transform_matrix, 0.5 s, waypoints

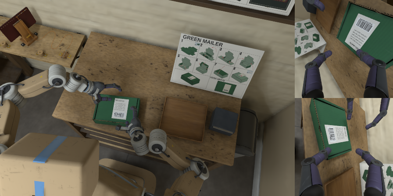R 388 -28 1012, 63 44 -64, 75 -10 66, 65, tips 0 -42 146, 0 40 147. L 476 83 1014, 27 -60 -75, -52 57 -64, 65, tips 0 41 146, 0 -40 147. Base. Camera 62 -215 2073, 38 11 -92, 28 -96 0
right matrix: -0.225 0.747 0.626 0.388 0.890 -0.104 0.444 -0.028 0.397 0.656 -0.641 1.012; gripper: 0.065; thumb: 0.000 -0.042 0.146; index: 0.000 0.040 0.147
left matrix: -0.811 -0.518 0.273 0.476 -0.565 0.568 -0.599 0.083 0.155 -0.639 -0.753 1.014; gripper: 0.065; thumb: 0.000 0.041 0.146; index: 0.000 -0.040 0.147
base: 0.000 0.000 0.000

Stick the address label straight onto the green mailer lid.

right matrix: -0.527 0.617 0.584 0.396 0.833 0.239 0.499 -0.088 0.168 0.749 -0.640 1.042; gripper: 0.070; thumb: 0.000 -0.044 0.146; index: 0.000 0.043 0.147
left matrix: -0.819 -0.510 0.263 0.428 -0.552 0.574 -0.605 0.174 0.157 -0.641 -0.752 1.054; gripper: 0.069; thumb: 0.000 0.043 0.146; index: 0.000 -0.043 0.147
